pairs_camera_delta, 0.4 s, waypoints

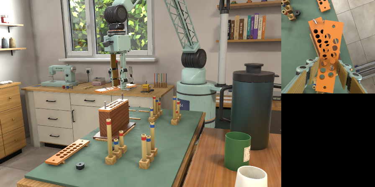R -109 -51 1254, 3 98 21, -67 -14 73, 54. Base. Camera 453, -3 -98 -20

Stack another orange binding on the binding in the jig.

position x=-16 y=+19 z=-30 rotation rx=-1.5 ry=-25.8 rz=-5.3 grip=-11 | base forward=+0 left=+0 turn_left=+0.0
